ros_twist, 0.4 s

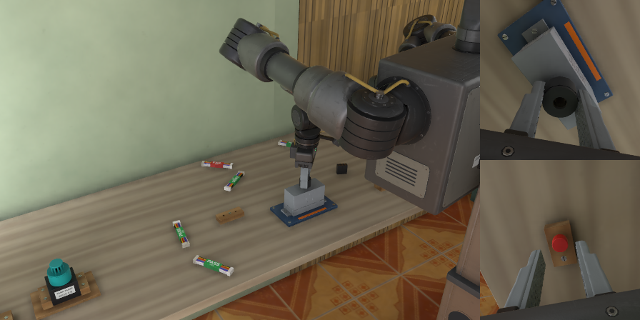R 340 -213 60, 0 0 -100, 99 -11 0, 34. L 418 59 104, 0 0 -100, -60 80 0, 33. Base. Camera -397 895 858, 69 -51 -51, -61 -79 -3

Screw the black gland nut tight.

right_twist: {linear: {x: 0.000, y: 0.000, z: 0.000}, angular: {x: 0.00, y: 0.00, z: 0.00}}
right_gripper: {position: 0.034}
left_twist: {linear: {x: 0.000, y: 0.000, z: 0.000}, angular: {x: -0.01, y: 0.00, z: -1.19}}
left_gripper: {position: 0.000}
cmd_vel: {linear: {x: 0.000, y: 0.000}, angular: {z: 0.000}}
